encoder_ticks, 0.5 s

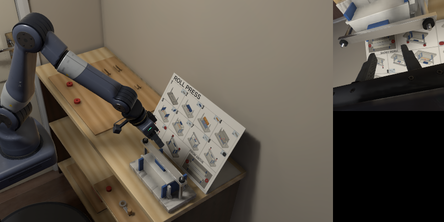R joints 50 29 91 18 33 122, 429 -379 199, 42 -24 -87, 12 97 -21, 52. Torso joints 563. Base. Camera -165 -1126 1122, 50 59 -63, 78 -62 4
2615,2380,3087,2253,2425,3433,52,563,0,0,2048

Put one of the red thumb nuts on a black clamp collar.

2457,2274,3233,2116,2415,3441,53,563,0,0,2048
